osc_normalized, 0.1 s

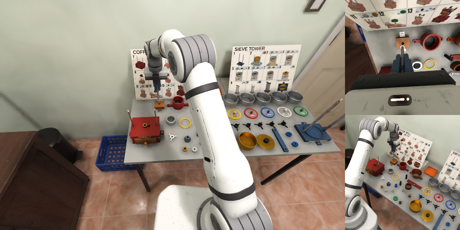R 649 294 155, 0 0 -100, 14 -99 0, 9. Base. Camera 0 157 731, 63 5 -78, 8 -100 0

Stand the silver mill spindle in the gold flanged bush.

[-0.074, 0.013, 0.103, 0.000, 0.000, 0.000, 1.00, 0.000, 0.000, 0.000]
